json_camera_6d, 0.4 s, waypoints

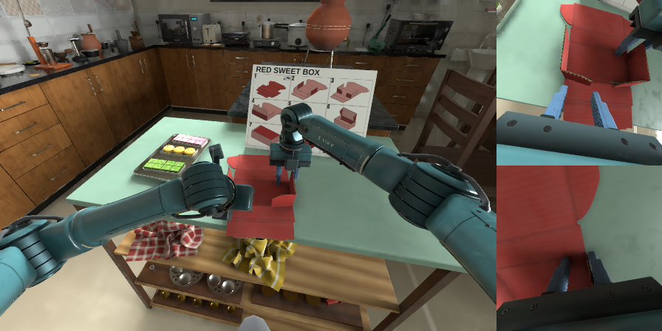R 113 46 653, -2 78 63, 100 4 -2, 34. L -31 88 520, 16 27 95, 98 6 -18, 42. Base. Camera 445, 0 -80 -60
{"right": {"position": [0.113, 0.046, 0.653], "rotation": [0.040, -0.627, 0.778, 0.999, 0.040, -0.018], "gripper": 0.034}, "left": {"position": [-0.031, 0.088, 0.520], "rotation": [0.106, -0.961, 0.254, 0.982, 0.060, -0.182], "gripper": 0.042}, "base": [0.000, 0.000, 0.000]}

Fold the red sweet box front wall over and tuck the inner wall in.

{"right": {"position": [0.113, 0.053, 0.657], "rotation": [0.039, -0.624, 0.781, 0.999, 0.031, -0.026], "gripper": 0.034}, "left": {"position": [-0.023, 0.108, 0.501], "rotation": [0.374, -0.917, 0.138, 0.898, 0.321, -0.302], "gripper": 0.042}, "base": [0.000, 0.000, 0.000]}
